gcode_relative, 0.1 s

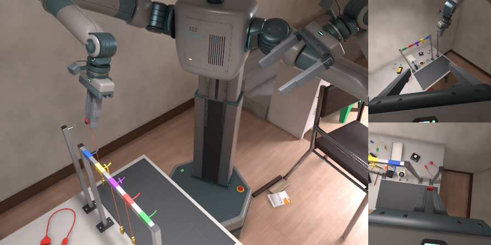R 598 -225 425, 30 -14 -94, -43 -90 0, 19. L 426 295 628, 43 -66 -61, -83 -56 1, 128. Base. Camera 1194 354 1089, -70 -30 -65, -39 92 0

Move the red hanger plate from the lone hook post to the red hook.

T1 G91 G1 X-0.9 Y16.1 Z4.6 A0.0 B0.0 C0.0 S0.0
